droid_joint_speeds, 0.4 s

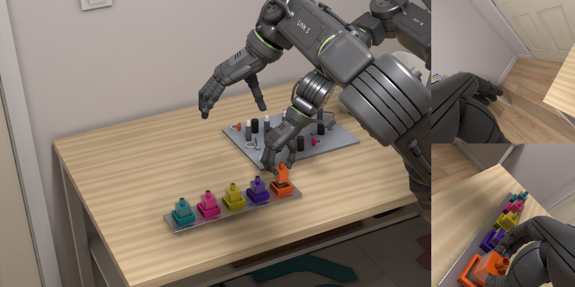R joints 100 55 -121 124 59 -36 37, 452 -131 74, 0 0 -100, 70 72 0, 27, tips 12 18 104, 20 57 105, 5 58 105, -9 36 47, -18 35 42. L joints 166 45 -131 117 105 -82 78, 433 216 412, 0 0 -100, -93 -38 0, 81, tips 13 10 103, 18 -89 104, 3 -90 105, -11 -90 102, -24 -88 86. Torso joints 684. Base. Camera 35 1256 993, 33 -80 -51, -93 -36 -4

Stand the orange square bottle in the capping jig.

[-0.13, -0.02, 0.01, -0.05, -0.14, 0.04, 0.06, 0.85, 0.000, 0.000, 0.000, 0.000, 0.000, 0.000, 0.000, 0.000, 0.000, 0.000, 0.000, 0.000, 0.000, 0.000, 0.000, 0.00, 0.00, 0.00, 0.00, 0.00, 0.00, 0.00, 0.00, 0.000, 0.000, 0.000, 0.000, 0.000, 0.000, 0.000, 0.000, 0.000, 0.000, 0.000, 0.000, 0.000, 0.000, 0.000, 0.000, 0.000, 0.000, 0.000]
